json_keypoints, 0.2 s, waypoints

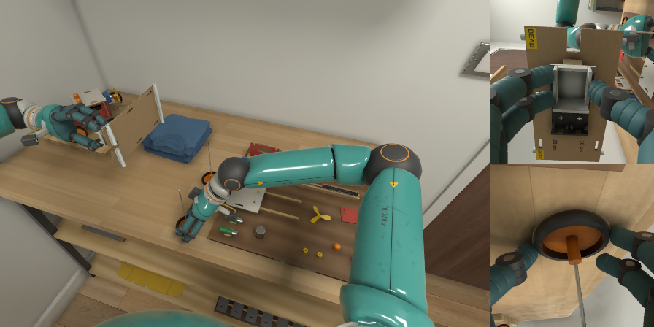R 435 58 20, -1 54 -84, -99 11 8, 54, tips 0 -38 145, 12 39 147, -12 28 145. L 505 229 260, -25 -97 0, 0 0 -100, 25, tips 0 21 145, 12 -21 146, -12 -21 146. Base. Camera 63 -92 621, 71 0 -71, 3 -100 3
{"right": {"points": [435.7, -7.8, 121.0, 471.4, 53.5, 17.3, 397.8, 61.6, 23.3], "thumb": [0.0, -38.1, 145.2], "index": [11.5, 38.8, 147.0], "middle": [-11.5, 27.8, 145.4]}, "left": {"points": [535.2, 345.0, 259.9, 504.7, 228.9, 237.5, 504.7, 228.9, 282.3], "thumb": [0.0, 20.8, 144.8], "index": [11.5, -21.2, 146.1], "middle": [-11.5, -21.0, 145.8]}, "base": [0.0, 0.0, 0.000]}

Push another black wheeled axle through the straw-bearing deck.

{"right": {"points": [435.8, -8.0, 120.6, 476.3, 52.8, 16.5, 393.4, 62.0, 23.3], "thumb": [0.0, -43.6, 145.3], "index": [11.5, 43.4, 147.0], "middle": [-11.5, 33.3, 145.3]}, "left": {"points": [535.2, 344.9, 259.6, 504.7, 228.9, 244.3, 504.5, 228.9, 274.3], "thumb": [0.0, -1.7, 135.5], "index": [11.5, -1.7, 139.1], "middle": [-11.5, -0.4, 137.1]}, "base": [0.0, -0.6, 0.001]}
